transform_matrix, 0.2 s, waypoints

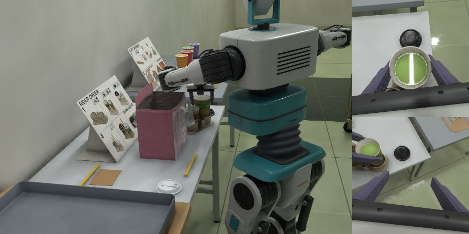R 489 -330 222, 57 8 -82, 13 -99 0, 110. L 594 -158 112, 42 -41 -81, -70 -72 0, 84. Base. Camera -882 1076 775, 76 -55 -36, -60 -80 -5
right matrix: 0.810 0.133 0.571 0.489 0.108 -0.991 0.078 -0.330 0.577 -0.002 -0.817 0.222; gripper: 0.110
left matrix: 0.583 -0.698 0.417 0.594 -0.563 -0.716 -0.411 -0.158 0.586 0.005 -0.811 0.112; gripper: 0.084
base: 0.000 0.000 0.000

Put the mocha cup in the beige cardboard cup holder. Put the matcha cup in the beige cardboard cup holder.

right matrix: 0.809 0.145 0.570 0.490 0.120 -0.989 0.081 -0.330 0.575 0.003 -0.818 0.222
left matrix: 0.581 -0.698 0.419 0.593 -0.564 -0.717 -0.411 -0.158 0.587 0.003 -0.810 0.085; gripper: 0.082
